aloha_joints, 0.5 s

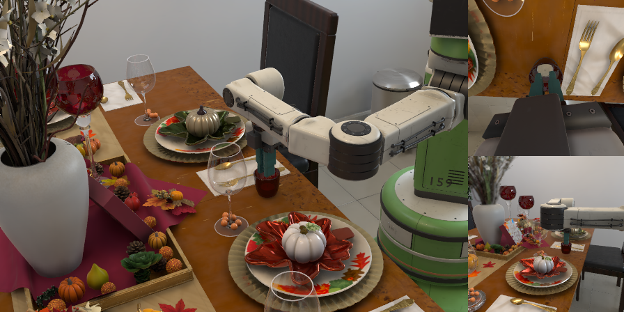R joints 21 91 88 105 -91 -92 -96, 453 -419 832, 1 -1 -100, -50 -87 0, 14. Torso joints 237. Camera 1642 10 1628, -79 -34 -51, -36 93 -6
[0.359, 1.592, 1.535, 1.836, -1.582, -1.599, -1.672, 0.15, 0.237]

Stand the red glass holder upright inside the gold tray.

[0.365, 1.705, 1.554, 2.038, -1.382, -1.595, -1.887, 0.28, 0.237]
